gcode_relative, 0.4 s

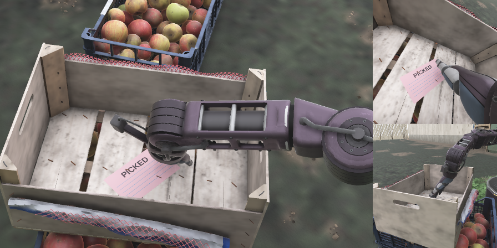R 653 3 322, 1 45 -89, 40 -82 -41, 23, tips 47 87 63, 23 118 84, 4 127 87, -15 122 82, -33 105 70. Camera 219 340 1122, 46 -45 -76, -67 -74 3

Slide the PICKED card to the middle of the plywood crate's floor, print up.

G91 G1 X-1.4 Y-1.1 Z21.2 A0.0 B0.0 C0.0 S23.9
